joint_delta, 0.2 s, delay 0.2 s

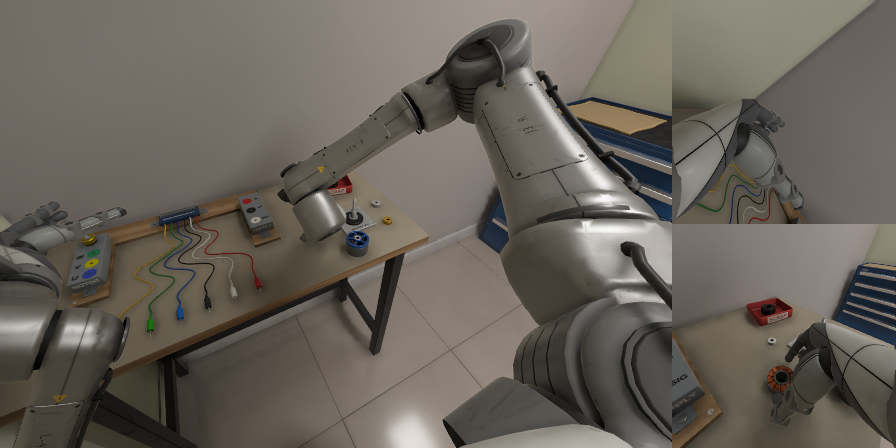R joints 99 56 -111 114 -131 76 -13, 627 -229 28, 45 22 -87, 44 -90 0, 36, tips 13 15 126, 16 87 128, 7 47 80, -11 44 71. L joints 26 22 -26 138 -17 -84 132, 617 172 238, 81 -58 -9, -57 -81 15, 104, tips 9 10 133, 25 -112 135, 7 -113 135, -11 -113 131. Torso joints 623. Base. Head -27 41. Camera 131 -39 509, 67 -34 -66, -45 -89 0

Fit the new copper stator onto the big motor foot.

R487485496486487495510491t502507496i501493496m500500500r500500499 L500500500501500500500500 B500500500
